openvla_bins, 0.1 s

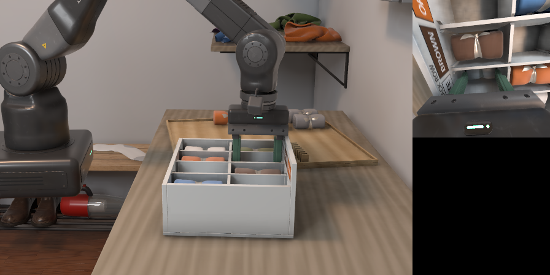R 96 60 1066, 0 96 28, -100 -2 6, 63. Base. Camera 419, 0 -96 -28

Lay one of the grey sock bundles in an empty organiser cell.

128 123 126 128 128 128 159 128 128 128
